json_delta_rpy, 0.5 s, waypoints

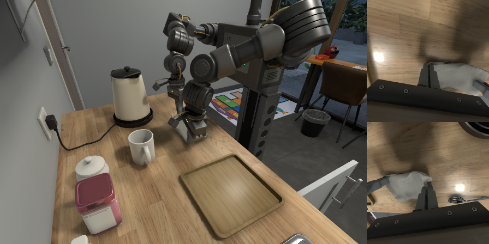R 524 148 53, -1 19 -98, 5 -98 -19, 3. L 552 292 24, -1 -22 -98, -7 -97 22, 2. Camera 821 780 463, -37 -75 -54, -89 45 -1

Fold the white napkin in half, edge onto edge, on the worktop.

{"right": {"position": {"x": -19.5, "y": 17.9, "z": 26.7}, "rotation": {"roll": 8.6, "pitch": 0.5, "yaw": 0.4}, "grip": 0.00}, "left": {"position": {"x": -19.6, "y": 25.6, "z": 38.5}, "rotation": {"roll": -14.9, "pitch": 1.0, "yaw": 0.0}, "grip": 0.00}}
